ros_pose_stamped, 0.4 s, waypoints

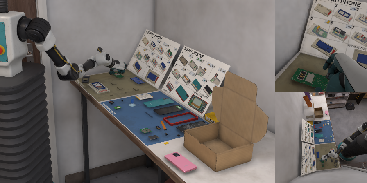R 664 -364 37, 47 17 -86, 64 -75 20, 29, tips 16 16 107, 16 77 107, 6 44 74, -10 40 66, -21 39 60. Base. Camera -1772 -1215 956, 89 26 -38, 29 -96 1
pose: {position: {x: 0.6645, y: -0.3642, z: 0.0366}, orientation: {x: 0.897, y: 0.356, z: 0.261, w: 0.006}}
gripper: {position: 0.0294}
thumb: {thumb_x: 0.0159, thumb_y: 0.0161, thumb_z: 0.1071}
index: {index_x: 0.0161, index_y: 0.0774, index_z: 0.1075}
middle: {middle_x: 0.0060, middle_y: 0.0436, middle_z: 0.0741}
ring: {ring_x: -0.0099, ring_y: 0.0403, ring_z: 0.0660}
little: {little_x: -0.0214, little_y: 0.0389, little_z: 0.0598}
base: {forward: 0.0000, left: 0.0000, turn_left: 0.000}

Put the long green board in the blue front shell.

pose: {position: {x: 0.6937, y: -0.3525, z: 0.0175}, orientation: {x: 0.906, y: 0.363, z: 0.205, w: -0.080}}
gripper: {position: 0.0291}
thumb: {thumb_x: 0.0162, thumb_y: 0.0157, thumb_z: 0.1064}
middle: {middle_x: 0.0063, middle_y: 0.0436, middle_z: 0.0750}
ring: {ring_x: -0.0100, ring_y: 0.0403, ring_z: 0.0665}
little: {little_x: -0.0211, little_y: 0.0389, little_z: 0.0603}
base: {forward: 0.0001, left: 0.0000, turn_left: 0.000}
